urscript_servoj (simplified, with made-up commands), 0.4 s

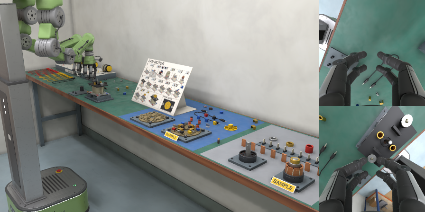R joints -35 -22 76 54 127 138 -60, 404 28 138, 0 -1 -100, -74 -68 1, 21, tips 19 -18 147, 18 19 147, -18 17 147, -18 -17 147. L joints 17 -23 77 47 45 -127 -120, 462 318 107, 0 0 -100, 85 53 0, 23, tips 19 19 146, 18 -20 146, -18 -19 146, -18 19 146. Torso joints 752. Base. Camera -642 -2010 641, 60 74 -30, 78 -63 -2
right: servoj([-0.6113, -0.3912, 1.3300, 0.9401, 2.2167, 2.4118, -1.0513])
right: rq_move(213)
right: set_thumb([0.019, -0.018, 0.147])
right: set_index([0.018, 0.019, 0.147])
right: set_middle([-0.018, 0.017, 0.147])
right: set_ring([-0.018, -0.017, 0.147])
left: servoj([0.3017, -0.3941, 1.3416, 0.8251, 0.7842, -2.2169, -2.0987])
left: rq_move(208)
left: set_thumb([0.019, 0.019, 0.146])
left: set_index([0.018, -0.020, 0.146])
left: set_middle([-0.018, -0.019, 0.146])
left: set_ring([-0.018, 0.019, 0.146])
set_torso([0.752])
set_base([0.000, 0.000, 0.0000])

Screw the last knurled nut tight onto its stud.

right: servoj([-0.5859, -0.5333, 1.5049, 0.8523, 2.3000, 2.2922, -1.9623])
right: rq_move(230)
right: set_thumb([0.019, -0.014, 0.147])
right: set_index([0.018, 0.014, 0.147])
right: set_middle([-0.018, 0.014, 0.147])
right: set_ring([-0.018, -0.014, 0.147])
left: servoj([0.3015, -0.3932, 1.3409, 0.8246, 0.7837, -2.2164, -2.0988])
left: rq_move(209)
set_base([0.000, 0.000, -0.0001])
